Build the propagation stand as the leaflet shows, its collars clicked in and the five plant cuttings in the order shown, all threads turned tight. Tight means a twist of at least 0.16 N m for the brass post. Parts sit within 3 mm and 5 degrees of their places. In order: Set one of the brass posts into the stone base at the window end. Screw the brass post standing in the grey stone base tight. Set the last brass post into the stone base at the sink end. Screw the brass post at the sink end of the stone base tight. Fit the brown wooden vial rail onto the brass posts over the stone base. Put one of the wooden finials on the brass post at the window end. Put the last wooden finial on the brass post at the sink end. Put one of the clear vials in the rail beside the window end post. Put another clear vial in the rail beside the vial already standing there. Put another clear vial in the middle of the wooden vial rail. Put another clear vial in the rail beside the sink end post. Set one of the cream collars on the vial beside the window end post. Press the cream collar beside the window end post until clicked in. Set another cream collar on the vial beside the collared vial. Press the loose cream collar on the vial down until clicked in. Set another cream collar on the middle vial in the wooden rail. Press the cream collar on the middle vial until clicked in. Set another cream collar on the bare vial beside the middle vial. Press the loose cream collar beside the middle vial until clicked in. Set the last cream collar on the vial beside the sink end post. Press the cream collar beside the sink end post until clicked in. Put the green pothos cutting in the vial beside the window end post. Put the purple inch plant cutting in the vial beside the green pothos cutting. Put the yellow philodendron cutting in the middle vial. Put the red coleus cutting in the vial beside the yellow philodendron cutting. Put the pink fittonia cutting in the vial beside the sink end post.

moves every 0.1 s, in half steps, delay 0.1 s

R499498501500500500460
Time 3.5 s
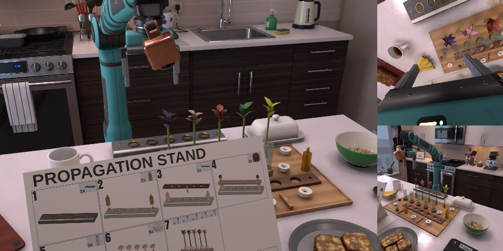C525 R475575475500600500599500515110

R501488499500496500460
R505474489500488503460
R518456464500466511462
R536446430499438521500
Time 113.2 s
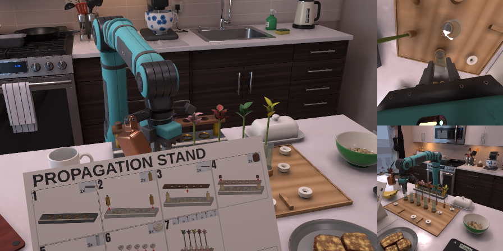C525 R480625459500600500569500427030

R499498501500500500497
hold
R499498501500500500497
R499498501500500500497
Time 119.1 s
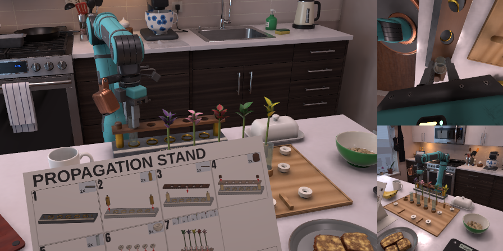C525 R454622516500600500566500425028

R499500501500500500513
hold
hold
hold
R501492501
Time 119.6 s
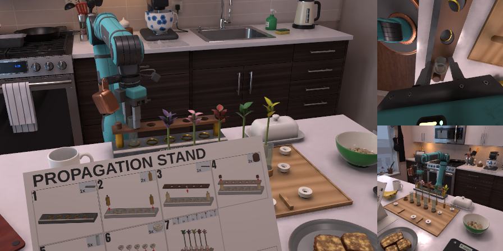C525 R454622516500600500566500425041

R501482501
R503458500
R506424500
R522396488
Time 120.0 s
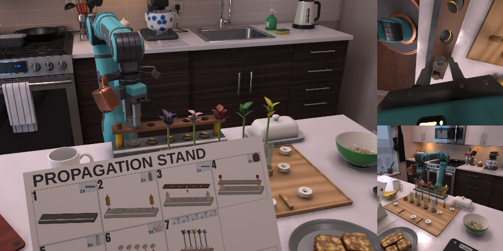C525 R454619516500600500566500425041

R547378468500502500500
R576372437
R602372407
R617380385501502499500
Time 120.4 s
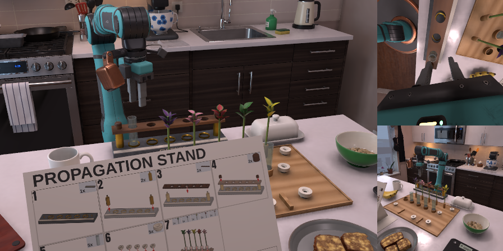C525 R461600510500600499565500424041

R626396374501504499500
R626430368
R624474364
R620530360500504500500
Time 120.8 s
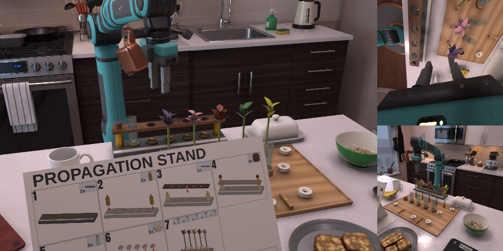C525 R481584490500600500564500423041

R614584360
R590626376
R553650410
R517636447
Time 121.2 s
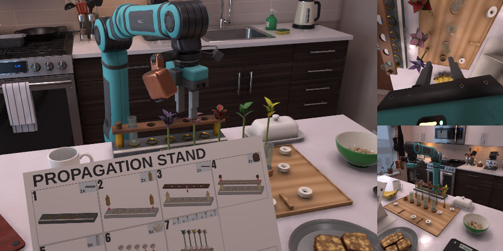C525 R498597468499600500563501422041

R497600477499502499500
R493558493
hold
R497510500
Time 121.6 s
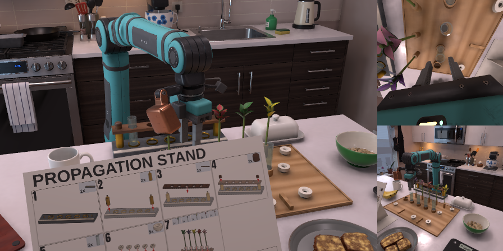C525 R498613464499600500562501422041

hold
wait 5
R496498502
hold
hold
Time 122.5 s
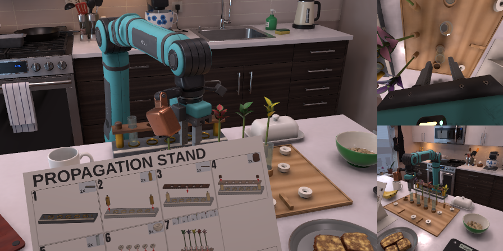C525 R498614463499600500562500422041

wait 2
R499500501
R499506501
R499522501500500497500
R497538503
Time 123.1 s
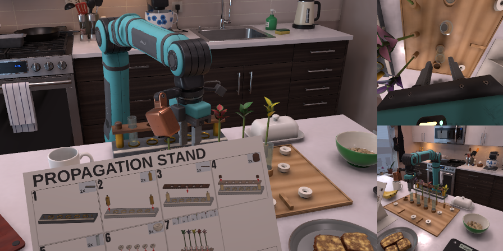C525 R498614463499600500562500422041

R497550503
R499552501500500500500
R499542501
R499528501
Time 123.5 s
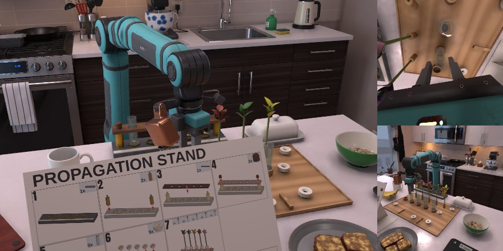C525 R498621463500600500562500422041

hold
R499502501500500500497
R499498501500500500497
R499498501500500500497
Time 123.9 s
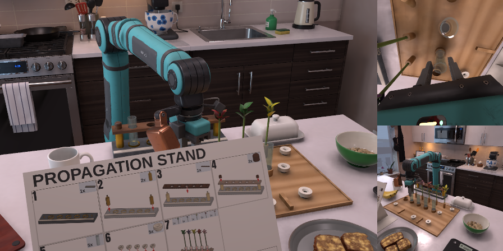C525 R498625463500600500562500422038

hold
R499498501499500499497
hold
R499496501500500500497
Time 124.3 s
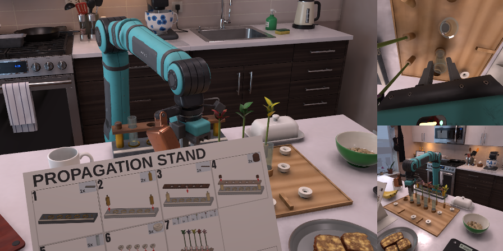C525 R498625463500600500562500422032

R497496503500500500500
R497496503500500500497
hold
R499498501500500500497
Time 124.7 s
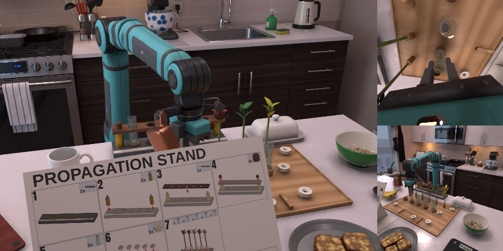C525 R498625463500600500562500422028

hold
R499498501500500500497
R499498501500500500497
R499498501500500500497
R499498501500500500497
R499498501500500500497
R499498501499500499497
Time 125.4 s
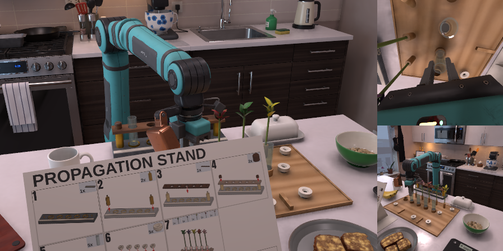C525 R498625463500600500562500422027

hold
hold
hold
R499488501500500500500
R499474501
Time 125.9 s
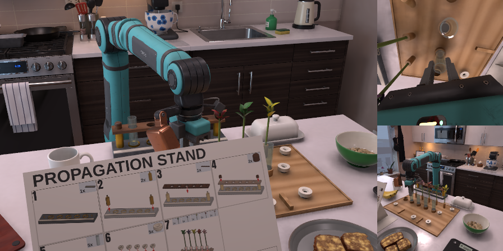C525 R498625463500600500562500422027

R497442503
R497410503500500500497
R497382503500500500497
R499366501500500500497
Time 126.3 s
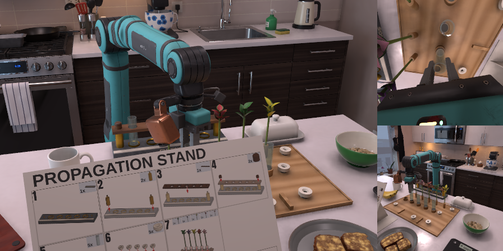C525 R498616463500600500562500422027

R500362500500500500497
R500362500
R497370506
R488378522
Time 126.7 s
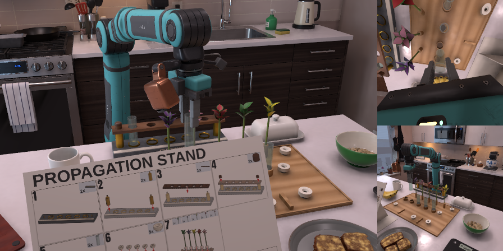C525 R498595463500600500562500422027

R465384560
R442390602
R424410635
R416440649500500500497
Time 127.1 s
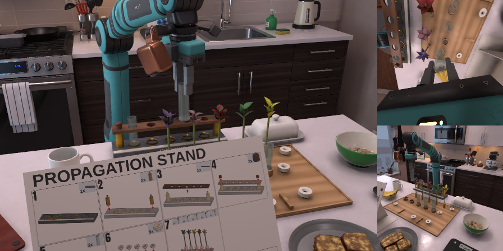C525 R493577473500600500562500422027

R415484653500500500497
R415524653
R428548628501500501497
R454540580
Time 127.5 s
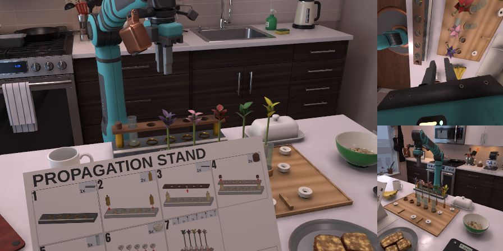C525 R480574497501600499562499422018

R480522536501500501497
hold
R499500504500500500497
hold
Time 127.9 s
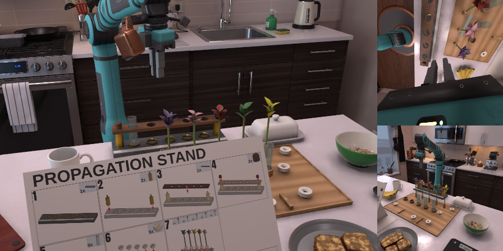C525 R476579504500600500562500422012

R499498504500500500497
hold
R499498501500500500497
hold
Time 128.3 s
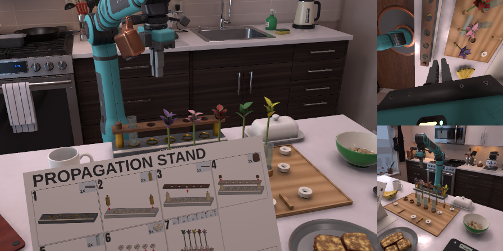C525 R476579504500600500562500422000

hold
R504498498
R510500493500500500540
R532506475500500500540
R555512453500500500527
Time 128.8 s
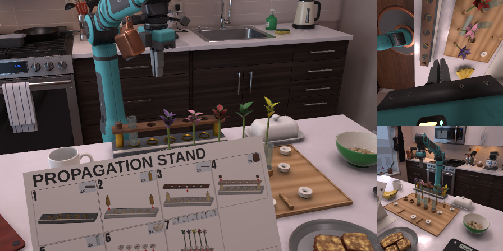C525 R477579503500600500562500422015

R583518427
R605524407500498500500
R618526397
R623528394
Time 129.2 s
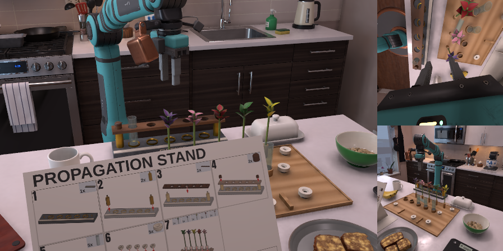C525 R487581494500600500562500422042

R621540397
R615556402
R593582420
R568608440
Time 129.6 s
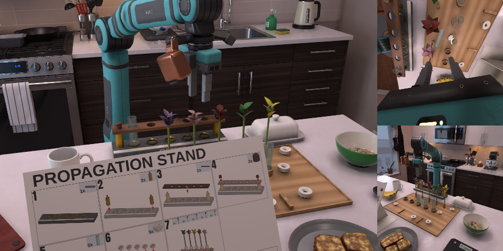C525 R507587476499600500563501422042

R537620467
R517618485
R504594496
R500564500
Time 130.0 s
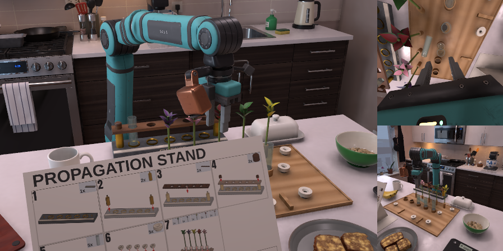C525 R516605468499600500563501422042

R497534500
R496514502
hold
R497498503
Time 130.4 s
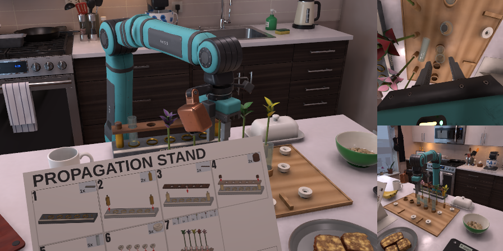C525 R516614468500600500563500422042

hold
hold
R499500501500498500500
R499506501
R497522503
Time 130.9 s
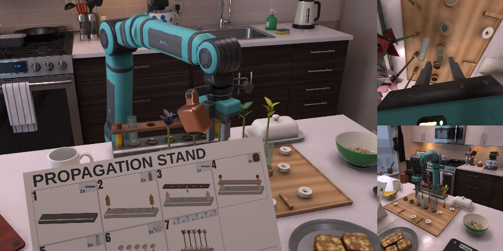C525 R516614468500600500563500422042

R497538503
R496550502
R497552500
R497542500
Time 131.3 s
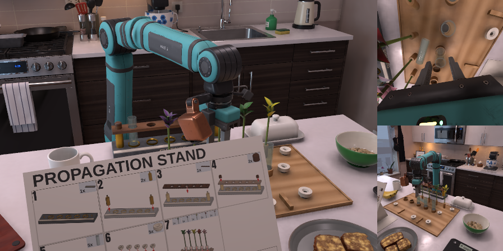C525 R516620468500600500563500423042

R497528503
R497512503
R497504503499500499497
R499498501499500499497
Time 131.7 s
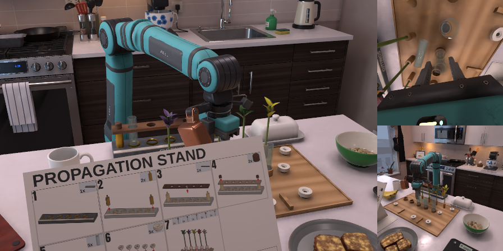C525 R516625468500600500563500423041

R499498501500500500497
R499496501500500500500
R499498501500500500497
hold
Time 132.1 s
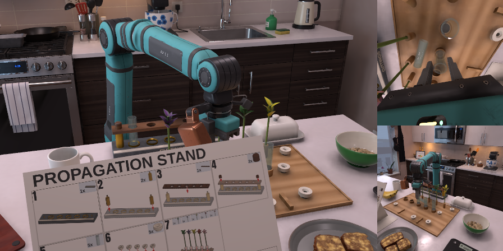C525 R516625468500600500563500423033

R497496503500500500497
hold
R496496502500500500497
hold
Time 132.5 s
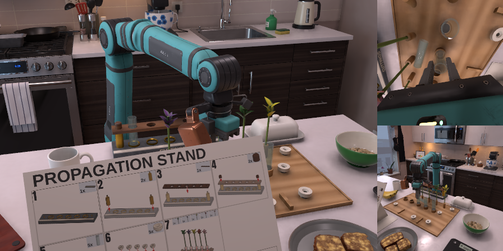C525 R516625468500600500563500423028

R497498500500500500497
R499498501
R499498501500500500497
R499498501499500499497
R499498501499500499497
R499498501499500499497
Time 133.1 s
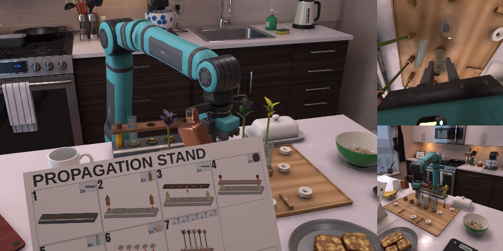C525 R516625468500600500563500423028

R499498501500500500497
R499498501500500500497
R497498503500500500497
R497492503500500500497
R497484503500500500497
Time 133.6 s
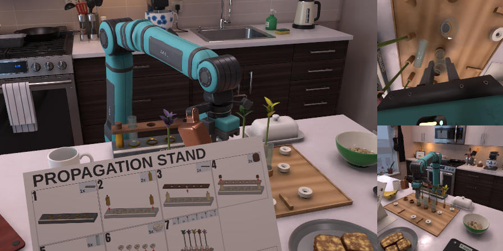C525 R516625468500600500563500423027

R499458501500500500497
R499424501500500500497
R496388502500500500497
R494360503499500499497
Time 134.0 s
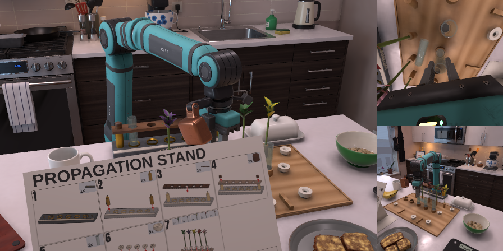C525 R516621468500600500563500423027

R486332512500500500497
R477300525501500499497
R459276543501500499497
R438266565
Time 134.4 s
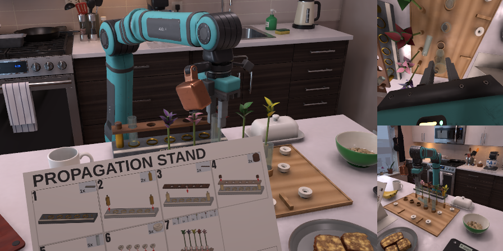C525 R515596469500600500563500423027

R416304588500500500500
R397372609
R387458616501500501497
R387530616501500501497
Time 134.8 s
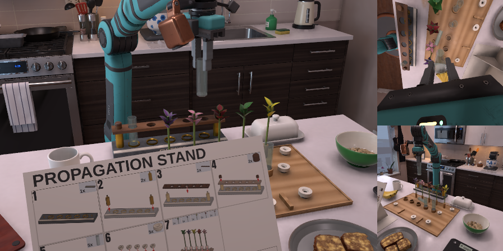C525 R504564481500600499563499422027

R395578610501502501497
R402606603500502500497
R405614600500502500497
R405616600500500500497
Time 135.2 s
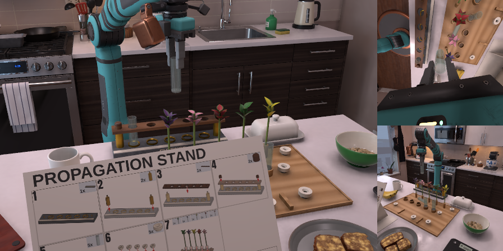C525 R487572499500600500563500422027

R409612596500500500497
R417608587500500500497
R435594568499500501497
R459574543499500501497
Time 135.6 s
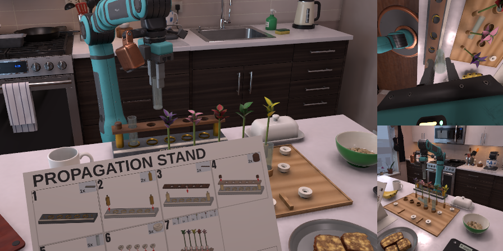C525 R473591514501600500562500422027

R478548523499500501497
R493526510500500500497
R497510506500500500497
R499500504500500500497
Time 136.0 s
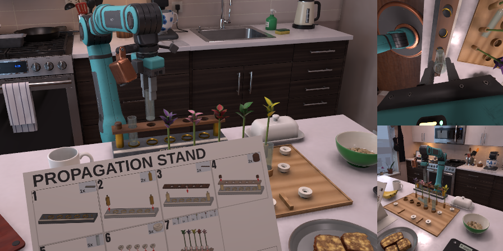C525 R468601519500600500562500422027

hold
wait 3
R501498501
hold
hold
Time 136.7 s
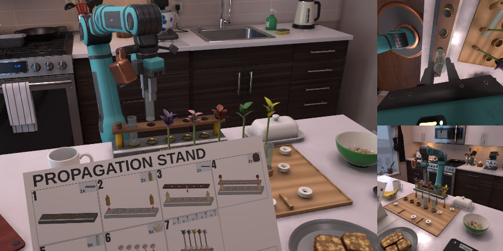C525 R468602519500600500562500422027

R500504503
R502510504
R502514504
R500516503
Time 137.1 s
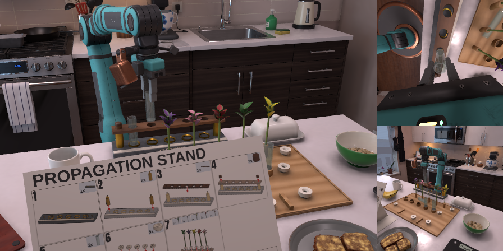C525 R468603519500600500562500422027

R499516501
R499516501
R500518503
R500520503500500500497
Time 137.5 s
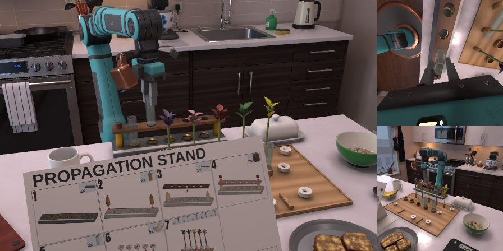C525 R468606519500600500562500422027

R500522503500500500497
R500526503500500500497
R499532501
R499542501500500500497
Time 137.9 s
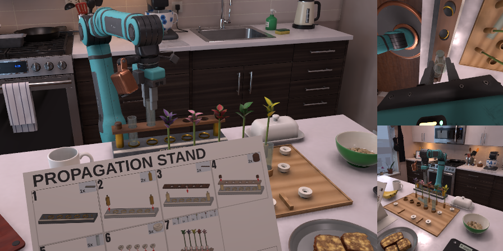C525 R468610519500600500562500422027

R499550501500500500497
R500552503500500500497
R500544503500500500497
R500534503
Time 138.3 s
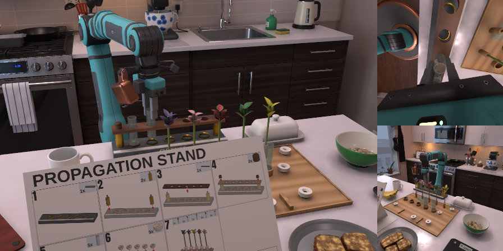C525 R468618519500600500562500422027

R500524503
R500516503
hold
hold
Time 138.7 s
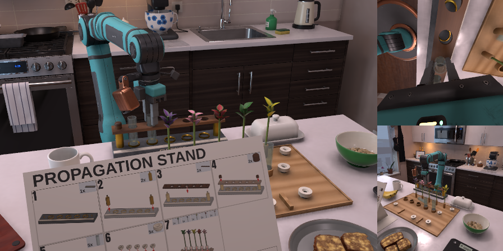C525 R468622520500600500562500422027

hold
R500500500500500500513
hold
hold
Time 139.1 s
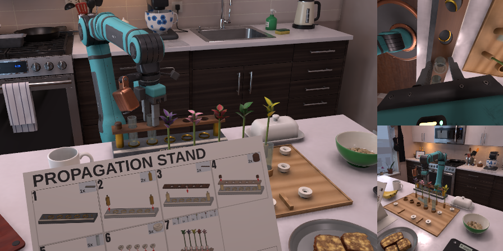C525 R468622519500600500563500422040

hold
R500494503
R500486503
R501462501
R503428500
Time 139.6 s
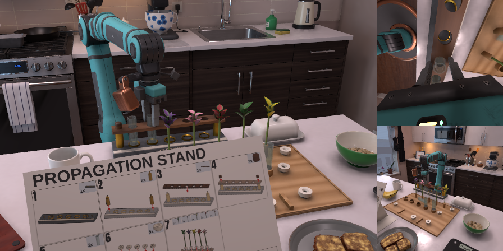C525 R468621519500600500562500422040

R518398490500500500503
R539380474
R571376452
R602376431
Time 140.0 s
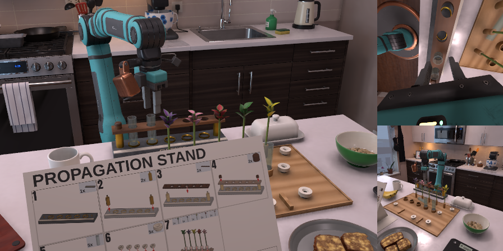C525 R470608518500600500562500422043

R625384415
R638394408
R643418405
R645450403500498500500
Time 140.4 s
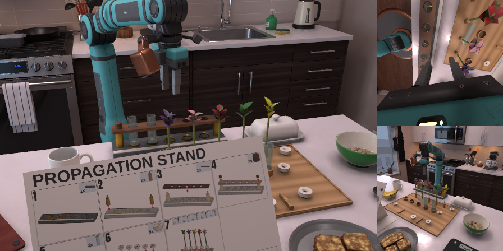C525 R487589505500600500562500422043

R645482403
R645506403
R641524405
R636542406
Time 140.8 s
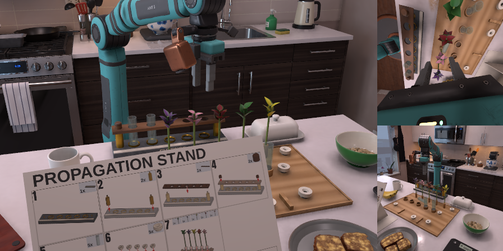C525 R510584490499600500563501422043

R618568419
R592596438
R560616460
R529624481
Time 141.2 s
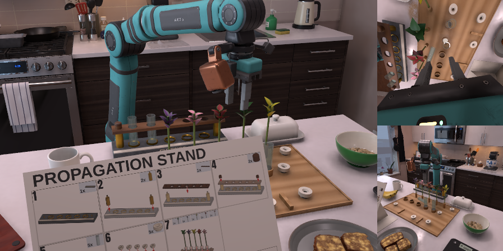C525 R530593476499600500563501422043

R510608493
R501578499
R499544501
hold
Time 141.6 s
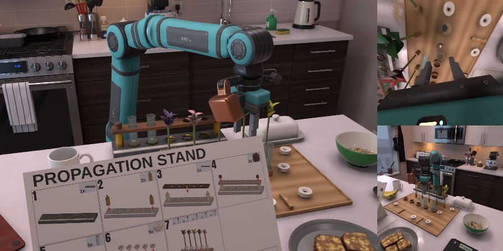C525 R534611473499600501563501422043

R497506503
hold
hold
hold
